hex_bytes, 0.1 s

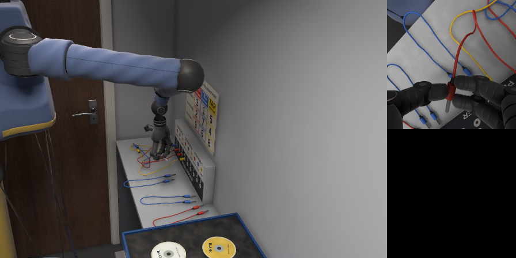R -105 1006 1664, 4 100 -3, 47 0 88, 5, tips 0 -15 159, 15 13 160, -15 12 160. Base. Camera 1144, 3 45 89, 100 -6 0

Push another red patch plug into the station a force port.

86994A7CB7DF7E9677FFF8008008008008008008008008007FF7FF7FD
